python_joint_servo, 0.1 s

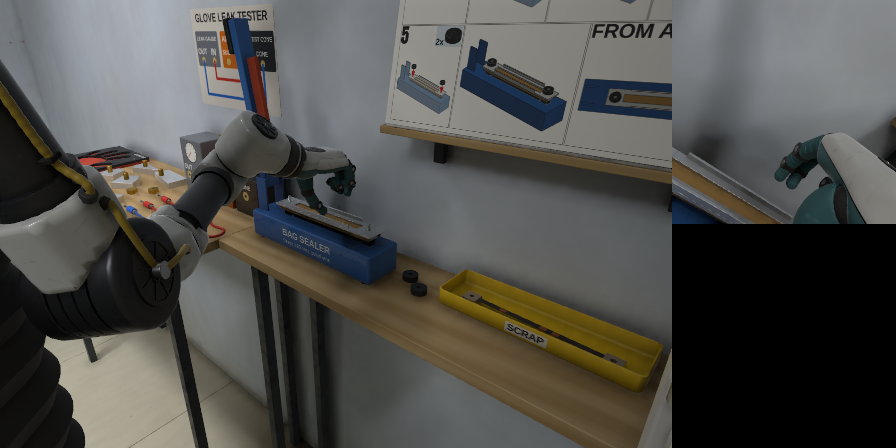R joints 7 11 88 -34 -52 55, 521 -399 129, 30 -24 -92, 69 -61 39, 42, tips 15 19 124, 23 76 125, 6 76 125, -10 40 66, -21 39 59. Torso joints 454. Base. Camera -237 -477 424, 91 9 -41, 8 -100 -3
arm.servo_j([0.120, 0.197, 1.540, -0.589, -0.905, 0.965])
arm.gripper.move(0.042)
arm.move_thumb(0.015, 0.019, 0.124)
arm.move_index(0.023, 0.076, 0.125)
arm.move_middle(0.006, 0.076, 0.125)
arm.move_ring(-0.010, 0.040, 0.066)
arm.move_little(-0.021, 0.039, 0.059)
torso.move(0.454)
base.move(0.000, 0.000, 0.000)

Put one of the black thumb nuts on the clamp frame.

arm.servo_j([-0.051, 0.262, 1.519, -0.953, -0.705, 1.373])
arm.gripper.move(0.032)
arm.move_thumb(0.015, 0.023, 0.124)
arm.move_index(0.024, 0.073, 0.125)
arm.move_middle(0.006, 0.074, 0.125)
arm.move_ring(-0.010, 0.040, 0.065)
